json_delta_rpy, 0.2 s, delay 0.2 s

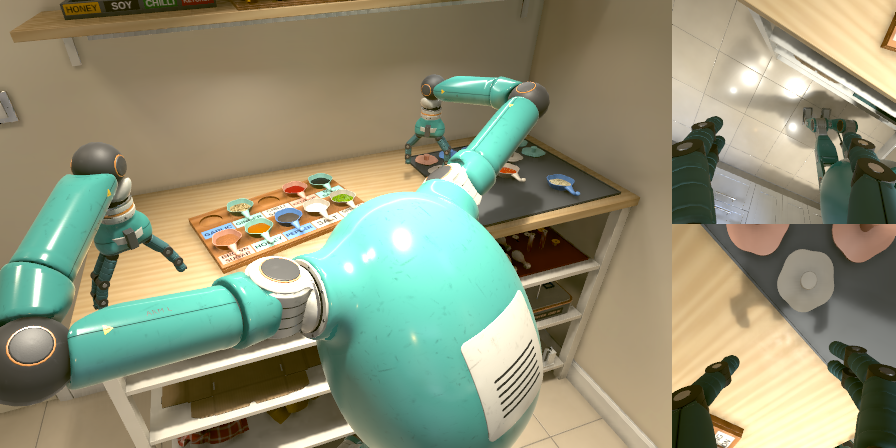R 380 -566 942, 0 2 -100, -90 -44 -1, 98, tips 0 -58 146, 12 57 147, -12 57 147. L 323 359 1055, 1 0 -100, 0 -100 0, 126, tips 0 75 145, 12 -74 147, -12 -74 147. Base. Camera -373 512 1578, 62 -56 -56, -69 -72 -4

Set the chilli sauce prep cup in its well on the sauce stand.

{"right": {"position": {"x": -33.6, "y": -46.3, "z": 0.4}, "rotation": {"roll": 0.0, "pitch": -0.4, "yaw": -1.3}}}
